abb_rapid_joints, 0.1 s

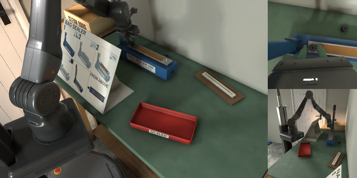R joints -37 44 87 -5 29 11, 571 288 101, 29 17 -94, 50 -87 0, 37. Torso joints 482. Base. Camera 144 -604 736, 29 64 -71, 87 -48 -7
MoveAbsJ [-36.6,44.4,87.1,-4.6,28.7,10.5], vmax, fine, tool0;
g_MoveTo 36.9;
Set_torso [481.8];
Set_base [0.0,0.0,0.0];

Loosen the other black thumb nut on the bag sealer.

MoveAbsJ [-36.5,44.4,87.2,-4.9,28.6,11.1], vmax, fine, tool0;
g_MoveTo 20.9;
Set_base [-0.1,0.0,0.0];
